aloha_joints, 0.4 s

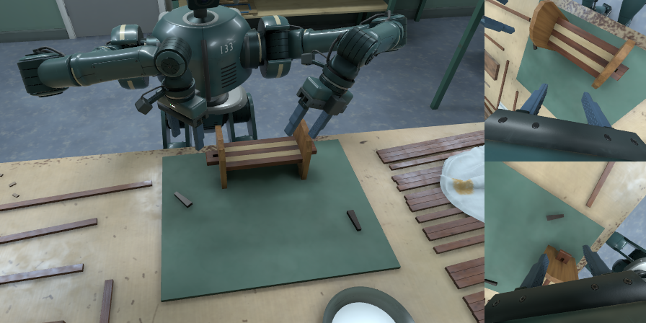R joints 114 26 -85 101 -66 100 -56, 394 -64 168, 1 2 -100, -72 -69 -2, 66. L joints 125 56 -100 99 -53 83 63, 444 196 200, 10 -44 -89, -27 85 -45, 66. Torso joints 267. Base. Camera 1035 -25 735, -69 10 -72, 14 99 0
[2.176, 0.982, -1.740, 1.733, -0.929, 1.448, 1.097, 0.60, 1.995, 0.462, -1.487, 1.757, -1.146, 1.740, -0.981, 0.60, 0.267, 0.000, 0.000, 0.000]

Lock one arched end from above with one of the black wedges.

[2.089, 1.000, -1.709, 1.670, -0.878, 1.245, 1.145, 0.60, 2.016, 0.595, -1.645, 1.787, -1.177, 1.657, -0.288, 0.60, 0.267, 0.000, 0.000, 0.000]
